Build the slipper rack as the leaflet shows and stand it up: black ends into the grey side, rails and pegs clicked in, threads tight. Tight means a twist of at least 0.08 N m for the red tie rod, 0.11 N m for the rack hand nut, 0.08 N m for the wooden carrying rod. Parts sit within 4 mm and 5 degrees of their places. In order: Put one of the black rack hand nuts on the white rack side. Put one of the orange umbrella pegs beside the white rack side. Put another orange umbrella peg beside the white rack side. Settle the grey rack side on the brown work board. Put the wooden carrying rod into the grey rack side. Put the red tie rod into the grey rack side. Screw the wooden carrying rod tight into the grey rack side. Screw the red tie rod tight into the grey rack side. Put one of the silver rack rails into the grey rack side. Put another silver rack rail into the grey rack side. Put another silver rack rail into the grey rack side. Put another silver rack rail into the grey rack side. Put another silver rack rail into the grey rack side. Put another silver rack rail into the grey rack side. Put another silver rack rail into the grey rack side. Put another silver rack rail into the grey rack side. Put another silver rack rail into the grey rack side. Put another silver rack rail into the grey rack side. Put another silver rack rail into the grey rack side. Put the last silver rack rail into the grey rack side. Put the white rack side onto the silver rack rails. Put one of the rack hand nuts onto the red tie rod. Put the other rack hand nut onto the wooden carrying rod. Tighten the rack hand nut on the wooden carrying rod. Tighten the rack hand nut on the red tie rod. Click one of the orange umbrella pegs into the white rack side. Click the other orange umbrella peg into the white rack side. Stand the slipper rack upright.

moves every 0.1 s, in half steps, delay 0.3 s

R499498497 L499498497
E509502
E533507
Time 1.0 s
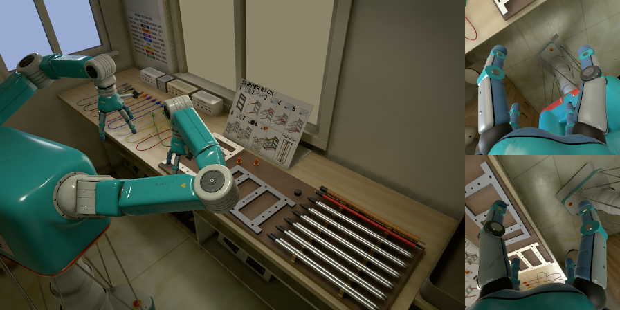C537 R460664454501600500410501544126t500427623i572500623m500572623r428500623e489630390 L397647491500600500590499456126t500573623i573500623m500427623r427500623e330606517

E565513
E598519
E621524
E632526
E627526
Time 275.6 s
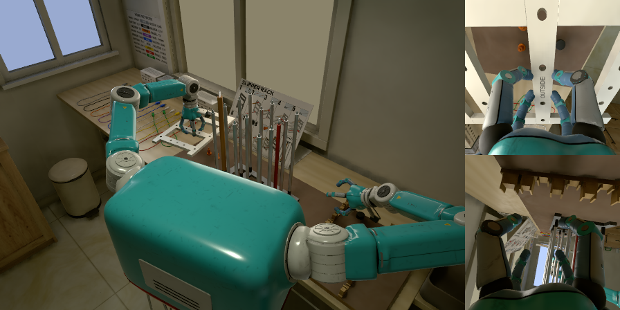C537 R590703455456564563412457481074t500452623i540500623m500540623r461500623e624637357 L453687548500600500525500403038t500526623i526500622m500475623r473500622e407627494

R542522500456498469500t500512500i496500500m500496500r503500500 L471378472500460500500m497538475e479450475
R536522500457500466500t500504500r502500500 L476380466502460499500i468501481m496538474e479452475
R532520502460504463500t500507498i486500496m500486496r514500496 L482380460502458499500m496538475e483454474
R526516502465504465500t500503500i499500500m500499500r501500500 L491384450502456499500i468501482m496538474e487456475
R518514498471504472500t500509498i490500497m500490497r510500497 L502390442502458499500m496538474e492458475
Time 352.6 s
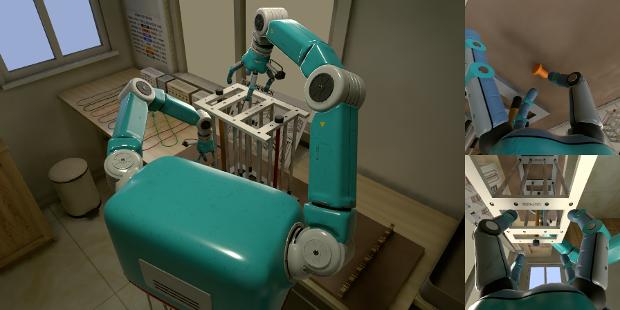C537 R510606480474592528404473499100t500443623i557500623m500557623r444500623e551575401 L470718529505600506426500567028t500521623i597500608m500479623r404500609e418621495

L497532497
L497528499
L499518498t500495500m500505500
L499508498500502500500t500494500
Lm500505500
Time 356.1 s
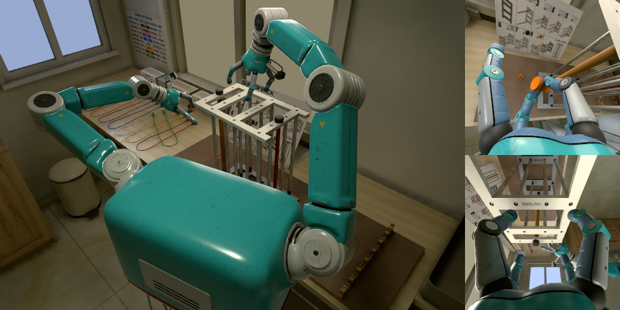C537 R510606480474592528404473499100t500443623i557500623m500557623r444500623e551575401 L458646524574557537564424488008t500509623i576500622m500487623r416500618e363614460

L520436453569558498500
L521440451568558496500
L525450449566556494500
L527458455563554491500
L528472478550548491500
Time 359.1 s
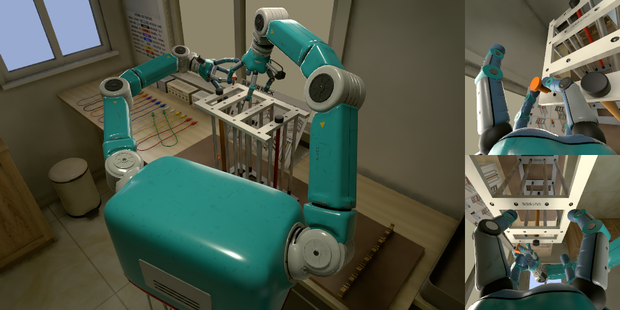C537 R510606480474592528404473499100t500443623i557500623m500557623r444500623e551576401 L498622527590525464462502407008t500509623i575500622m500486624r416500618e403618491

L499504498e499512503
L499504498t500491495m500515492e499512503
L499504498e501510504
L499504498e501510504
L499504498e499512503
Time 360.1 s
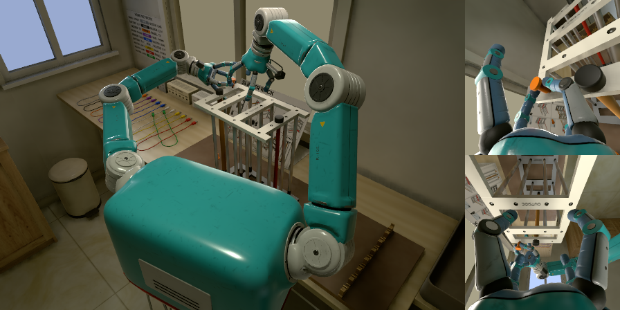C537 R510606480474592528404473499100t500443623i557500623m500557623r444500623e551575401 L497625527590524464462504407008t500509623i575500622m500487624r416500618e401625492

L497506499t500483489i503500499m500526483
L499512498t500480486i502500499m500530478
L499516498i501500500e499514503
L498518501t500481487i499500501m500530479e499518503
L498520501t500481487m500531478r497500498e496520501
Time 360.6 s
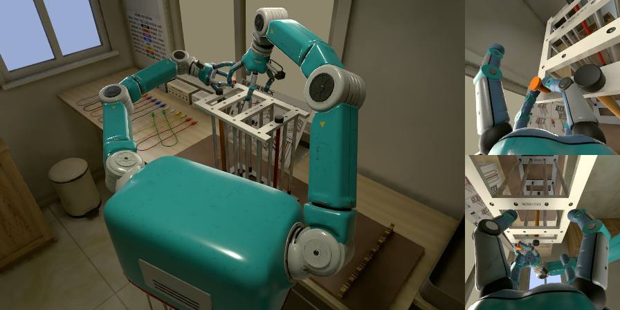C537 R510606480474592528404473499100t500443623i557500623m500557623r444500623e551575401 L497625527590524464462504407008t500508622i576500621m500487624r417500619e401625492

L498520501e499516503
L498520501e498512501
L500512500
L500504500
L500498500t500485490m500525484r498500499
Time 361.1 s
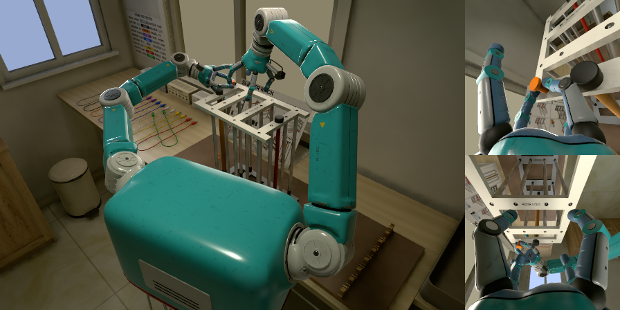C537 R510606480474592528404473499100t500443623i557500623m500557623r444500623e551575401 L497627527590523464462505407007t500508622i576500622m500487623r418500620e401628492

L500496500t500495497m500509496r499500500
Lt500501500m500499500
L499498498t500502500m500498500
Lt500502500m500497500
Lt500503500m500496500r501500501
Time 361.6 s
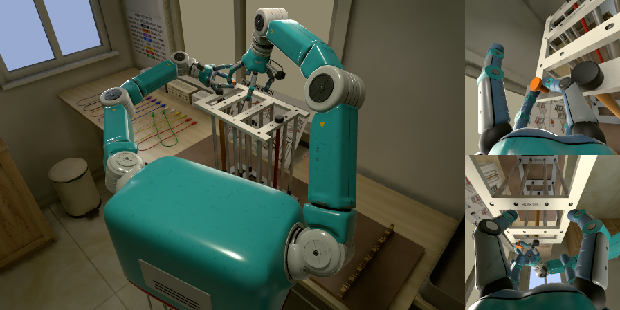C537 R510606480474592528404473499100t500443623i557500623m500557623r444500623e551576401 L497627527590524464462504407008t500509622i576500622m500487624r418500619e401628493

Lt500510500i510500494m500493500r493500496
Lt500512500i514500491m500495500r492500494
Lt500512500i514500491r490500493
Lt500510500i512500491r494500495
Lt500508500i509500494
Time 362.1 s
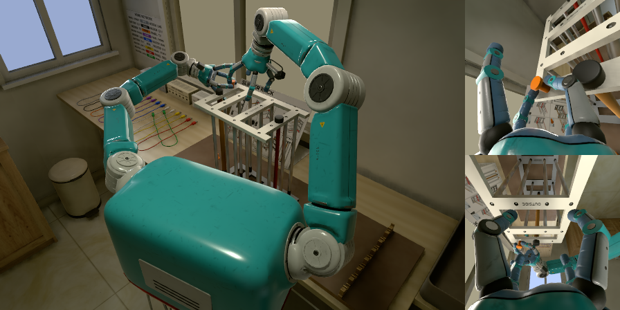C537 R510606480474592528404473499100t500443623i557500623m500557623r444500623e551576401 L497627527590524464463504407019t500514622i580500620m500481624r415500618e401628493

L494498496t500506501i505500496
L487496498i503500498m500500499r496500497
L476492504t500502501i502500499
L467490507t500501501
L458486514t500499501r497500497
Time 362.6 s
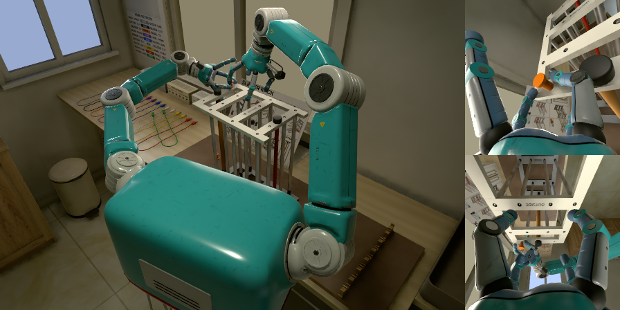C537 R510606480474592528404473499100t500443623i557500623m500557623r444500623e551576401 L496627527590525464462503408032t500525622i595500610m500479624r412500615e402628493

L451484519t500496500r497500497
L457486517t500495500i501500499r497500497
L468488511r498500498
L482492504
hold
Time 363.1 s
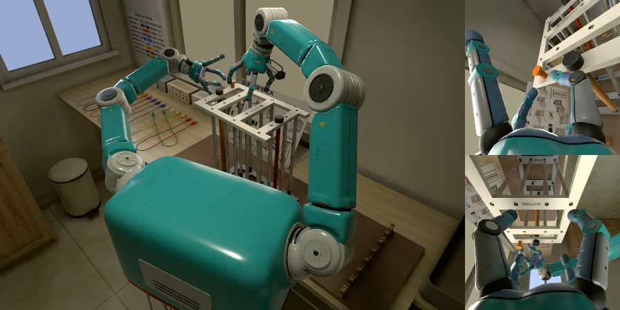C537 R510606480474592528404473499100t500443623i557500623m500557623r444500623e551576401 L486624531590524464462504407031t500524623i595500610m500479623r409500613e398627492

hold
Lr496500497
Lr492500493
Lt500507502i498500501m500493503r496500496
Lt500524505i491500507m500476505r505500504
Lt500539503i483500511m500459503r516500510
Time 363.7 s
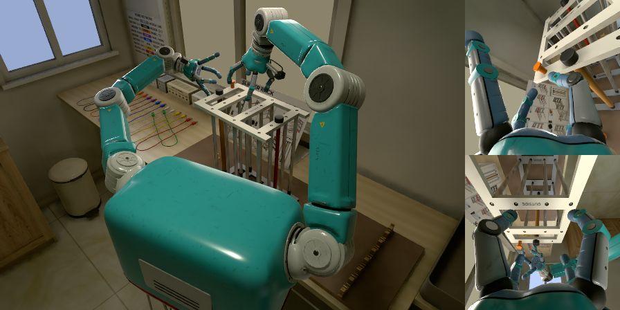C537 R510606480474592528404473499100t500443623i557500623m500557623r444500623e551576401 L483623532590524464462504407028t500521623i595500610m500479623r409500613e397627491

Lt500544498i482500510m500455498r519500511
Lt500531495i487500506m500467495
Lt500518496i494500502
Li499500499
Lt500503499i502500498m500497499
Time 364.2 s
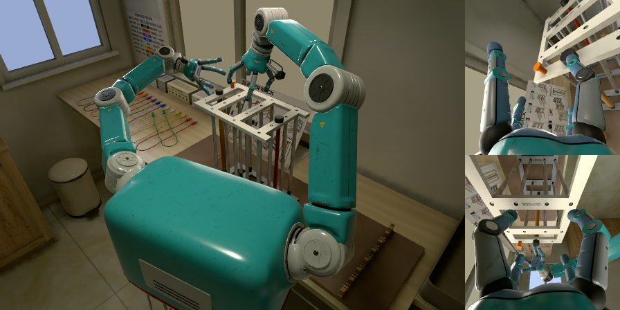C537 R510606480474592528404473499100t500443623i557500623m500557623r444500623e551576401 L483623532590524464462504407109t500562626i576500623m500439627r422500621e398627491

L498498501499498503500t500495499i499500497m500504499r505500500
L497506516489490510500t500487500i492500497m500512500r513500500
L496516531475478521500m500512500
L494526544465468533500t500489500m500512500r511500500
L493534553457460540500t500493500i492500499m500511500r511500500
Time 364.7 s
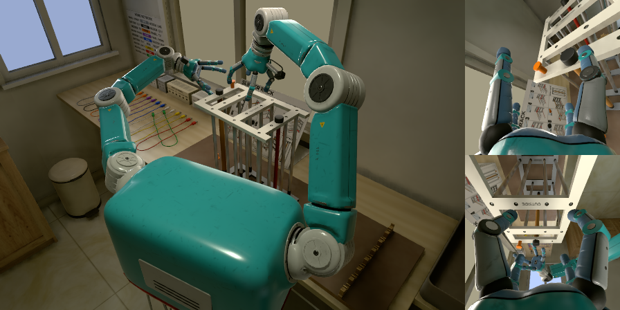C537 R510606480474592528404473499100t500443623i557500623m500557623r444500623e551576401 L483624533590525465464502407126t500571623i568500626m500431623r429500624e398627491

L495538554451454542500t500494500i490500500m500512500r511500500
L497542552451452542500t500495500i489500500m500512500r511500500
L496544550450448540500t500494500i489500500m500512500r511500500
L498546545452446538500t500493500i489500500m500512500r511500500
L498548539452444538500t500492500i489500500m500512500r511500500
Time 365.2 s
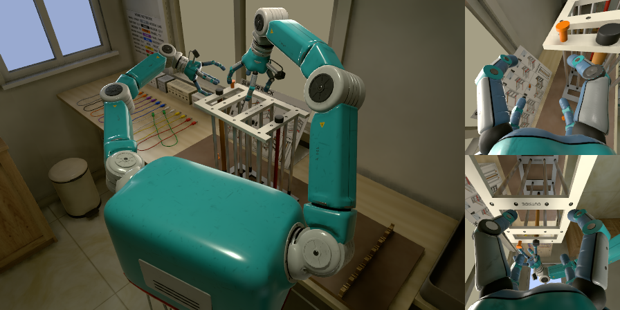C537 R510606480474592528404473499100t500443623i557500623m500557623r444500623e551576401 L482634547587545483504458409093t500556624i554500624m500449623r448500624e403624492

L499550534453442537500t500492500i488500500m500512500r512500500
L500552530453438535500t500492500i488500500m500512500r512500500
L500554525454436533500t500491500i488500500m500512500r513500500
L500556519457434529500t500488500i487500500m500511500r513500500
L500560513459430529500t500488500i488500500m500506500r506500500
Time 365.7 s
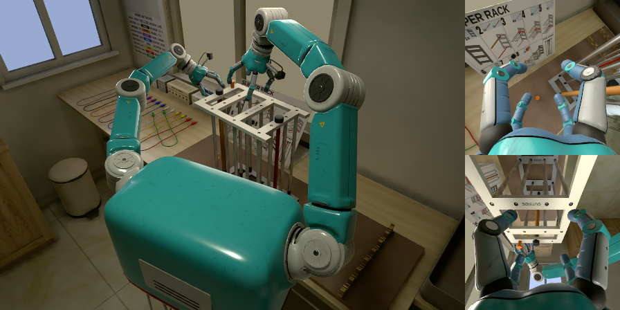C537 R510606480474592528404473499100t500443623i557500623m500557623r444500623e551576401 L481649559571570497561436454066t500545624i539500624m500465623r463500624e414621494

L501560508461428528500t500487499i494500499m500505499r506500499e535504498
L501562502462426526500e539502502
L501564497464422525500t500492497i487500495m500513495r515500495e532510500
L499570492467420526500t500497500i498500500m500501500r502500500e527512499
Re500500500 L497572486472420524500t500494498i492500497m500507497r508500497e521510499
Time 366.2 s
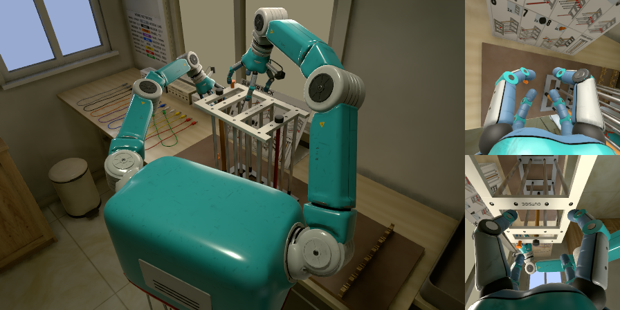C537 R510606480474592528404473499100t500443623i557500623m500557623r444500623e551575401 L481666564549587504583452529038t500529623i524500623m500477623r475500623e426622495

L497572480475418521500t500485494i482500490m500518490r518500490e517508501
L495574474477416520500t500500501i500500501m500499500r499500500
L495574472480414522500t500494498i491500497m500508497r508500497
L495578466484412520500t500507504i513500506m500486506r486500506
L495578460486414522500e515520501
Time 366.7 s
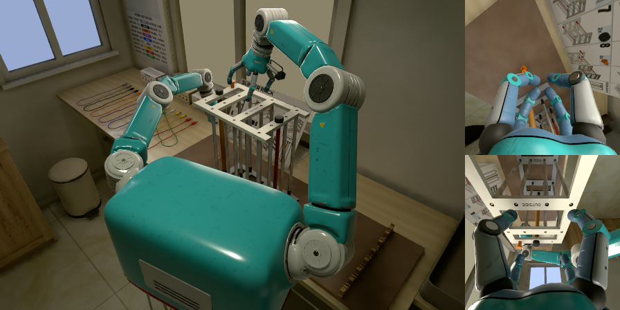C537 R510606480474592528404473499100t500443623i557500623m500557623r444500623e551576401 L480687561525597504541485590012t500516619i510500618m500490617r490500618e433625495

L493570460489422518500r489500504e510524503
L495560466494434515500e511520501
L496540476498454511500m500498501e510514499
L499522484498472505500e504512501
L499508492499486503500e502508499
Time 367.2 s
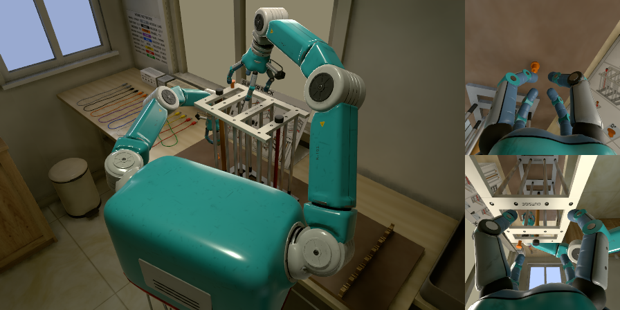C537 R510606480474592528404473499100t500443623i557500623m500557623r444500623e551575401 L479709551504600501467500594028t500521623i520500623m500479622r479500623e437629495

L499500496
hold
hold
hold
hold
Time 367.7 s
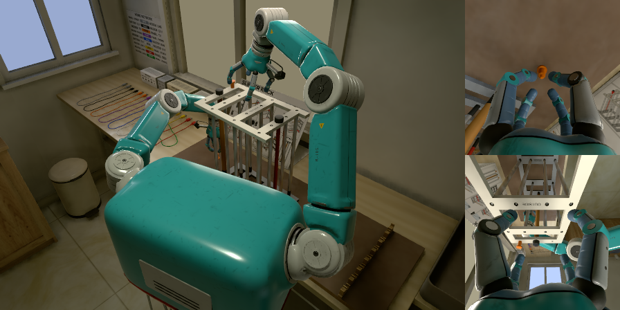C537 R510606480474592528404473499100t500443623i557500623m500557623r444500623e551576401 L478714549500600500450500587030t500522623i521500623m500478623r478500623e438632495

hold
L499506496
L498518494
L499530496
L499536496
L499532496
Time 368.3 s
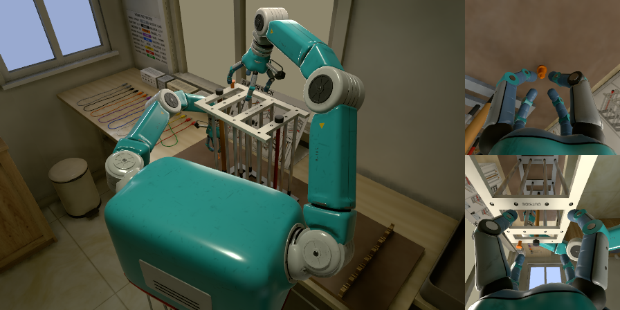C537 R510606480474592528404473499100t500443623i557500623m500557623r444500623e551576401 L478714549500600500450500587030t500522623i521500623m500478623r478500623e438632495

L499522498t500496500i497500500m500504500r503500500
L499510498t500495500i496500500m500505500r504500500
Lm500505500r504500500
Lt500495500i496500500m500505500r504500500
Lt500495500i496500500m500505500r504500500
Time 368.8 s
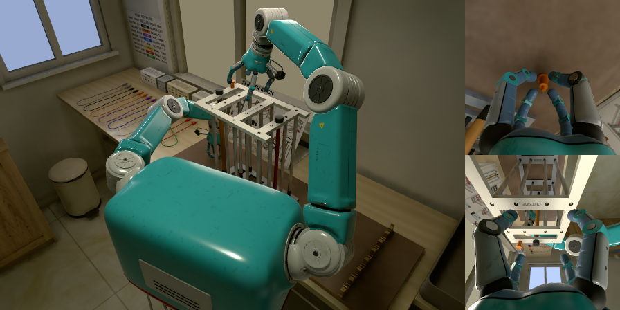C537 R510606480474592528404473499100t500443623i557500623m500557623r444500623e551576401 L478723548500600500450500587029t500521623i521500623m500478623r479500623e440638495

Lt500495500i496500500m500505500r504500500
Lt500495500i495500500m500505500r505500500
Lt500496500i495500500m500505500r505500500
Lt500500499i495500500m500501500r505500500
Lt500498499i499500499m500503498r501500499
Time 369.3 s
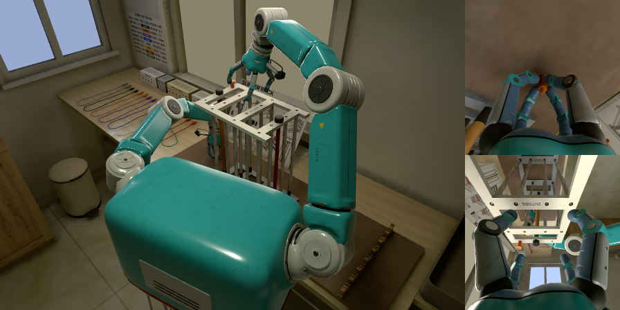C537 R510606480474592528404473499100t500443623i557500623m500557623r444500623e551576401 L478724548500600500450500587014t500513623i515500623m500486623r484500623e440638495

Lt500494497i493500496m500510495r507500496
Lt500489495i488500493m500515492r513500493
L499494498t500488493i485500491m500518490r516500491
L499482498
L497464499t500489494r514500492
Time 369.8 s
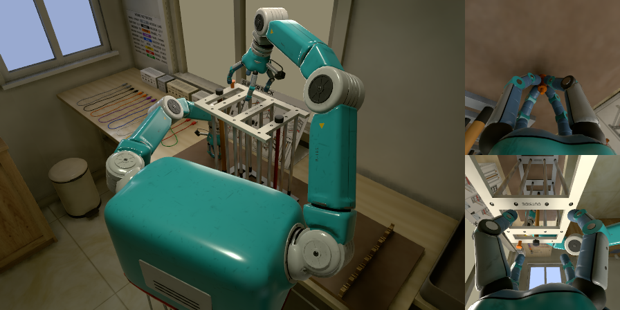C537 R510606480474592528404473499100t500443623i557500623m500557623r444500623e551576401 L478724548500600500450500587010t500512623i512500623m500487623r488500623e440638495

L497442497500502500500
L496426493497504499500
L490408489496506499500
L487396486493510498500
L485386480493514498500
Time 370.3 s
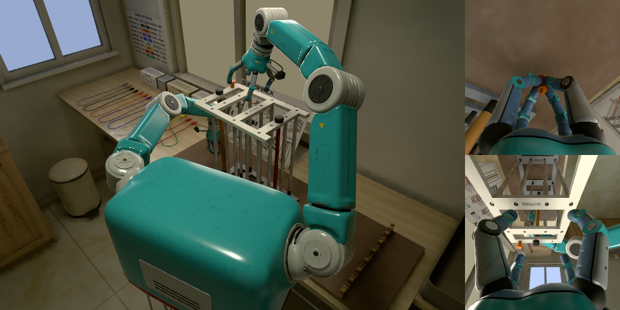C537 R510606480474592528404473499100t500443623i557500623m500557623r444500623e551576401 L478717548500600500451500587008t500510623i511500622m500488623r489500622e438633495

L482382477495514498500
L481380475496514499500
L482382472496514499500e469434477
L481384470497514499500e468436473
L480384467497514499500e467442471
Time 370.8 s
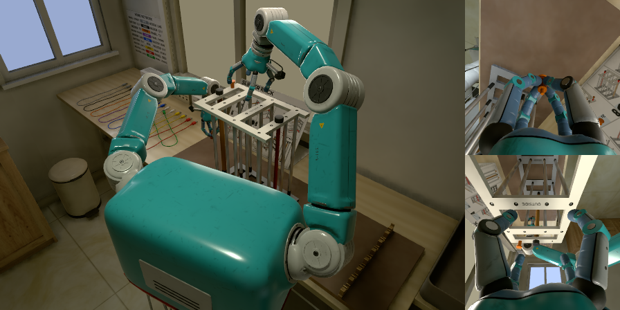C537 R510606480474592528404473499100t500443623i557500623m500557623r444500623e551576401 L474688543501600495460505591008t500510623i511500622m500488623r489500622e428615493

L481386462499514498500
L485386461501514497500
L487386456502514499500
L490388451502514499500
L495394441504516499500
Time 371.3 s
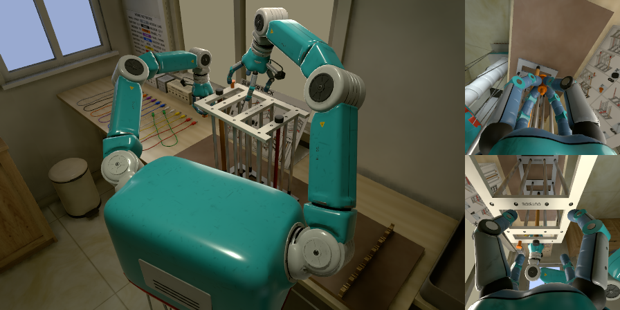C537 R510606480474592528404473499100t500443623i557500623m500557623r444500623e551575401 L469657535502600494473507596008t500510623i511500622m500488623r489500622e419598485

L498402433504516501500
L505418422504518501500e481458458
L513436413504518501500
L517468418503516503500
L518494430501514504500
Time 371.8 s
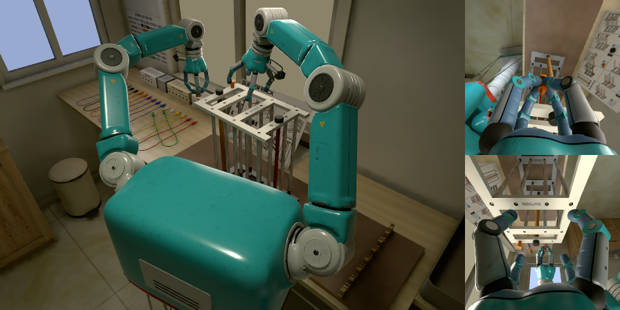C537 R510606480474592528404473499100t500443623i557500623m500557623r444500623e551575401 L467628520502600497487503599008t500510623i511500622m500488623r489500622e411586475

L514512453501510502500
L508522474500506500500
L502520487
L501516496
L499510498
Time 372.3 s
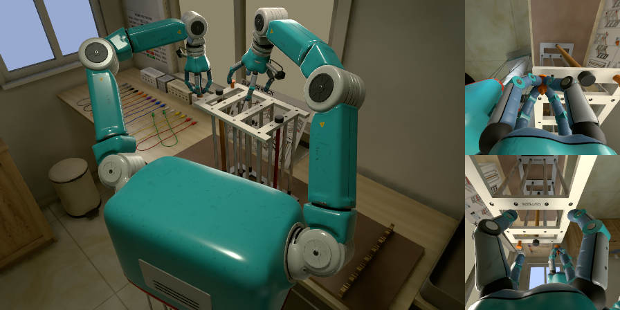C537 R510606480474592528404473499100t500443623i557500623m500557623r444500623e551575401 L471621501500600500501500600008t500510623i511500622m500488623r489500622e407579468

L499506498
L499502498i487500493
hold
L500500500
hold
